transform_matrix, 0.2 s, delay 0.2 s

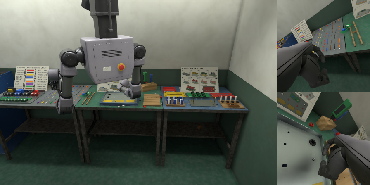R 446 -392 833, -12 -18 -98, 46 -88 10, 6, tips 15 32 108, 22 62 110, 5 43 75, -11 40 66, -27 37 60. L 460 310 1007, 0 0 -100, -100 0 0, 8, tips 15 -30 108, 22 -63 110, 5 -43 74, -11 -40 66, -27 -37 59. Base. Camera -1066 326 1599, 82 -41 -40, -46 -89 -1
right matrix: 0.878 0.463 -0.118 0.446 0.440 -0.880 -0.177 -0.392 -0.186 0.104 -0.977 0.833; gripper: 0.006; thumb: 0.015 0.032 0.108; index: 0.022 0.062 0.110; middle: 0.005 0.043 0.075; ring: -0.011 0.040 0.066; little: -0.027 0.037 0.060
left matrix: -0.002 -1.000 0.001 0.460 -1.000 0.002 -0.001 0.310 0.001 -0.001 -1.000 1.007; gripper: 0.008; thumb: 0.015 -0.030 0.108; index: 0.022 -0.063 0.110; middle: 0.005 -0.043 0.074; ring: -0.011 -0.040 0.066; little: -0.027 -0.037 0.059
base: 0.000 0.000 0.000

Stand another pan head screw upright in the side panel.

right matrix: 0.839 0.534 -0.104 0.446 0.515 -0.841 -0.167 -0.385 -0.177 0.086 -0.980 0.859; thumb: 0.016 0.031 0.108; index: 0.023 0.062 0.110; middle: 0.005 0.043 0.074
left gripper: 0.009
